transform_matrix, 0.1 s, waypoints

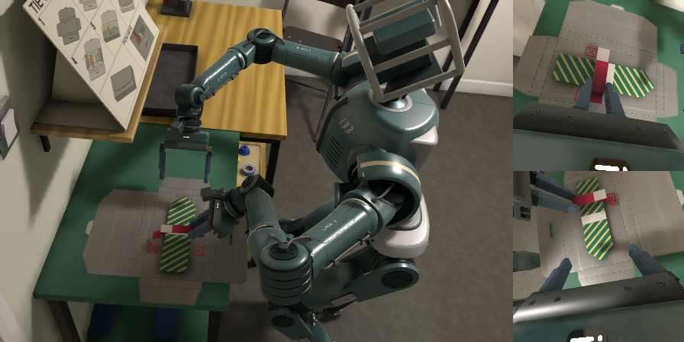R 495 69 86, -5 59 -80, 100 9 0, 105. L 440 211 58, 66 6 -75, 9 -100 0, 23. Base. Camera 311 911 989, 0 -71 -71, -99 -10 10
right matrix: -0.071 0.996 -0.054 0.495 0.800 0.089 0.594 0.069 0.596 -0.001 -0.803 0.086; gripper: 0.105
left matrix: 0.743 0.086 0.664 0.440 0.064 -0.996 0.057 0.211 0.666 0.000 -0.746 0.058; gripper: 0.023
base: 0.000 0.000 0.000

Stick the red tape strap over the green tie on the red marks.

right matrix: -0.075 0.996 -0.052 0.495 0.799 0.091 0.594 0.069 0.597 0.003 -0.802 0.087
left matrix: 0.754 0.075 0.652 0.441 0.064 -0.997 0.041 0.236 0.654 0.011 -0.757 0.039; gripper: 0.017
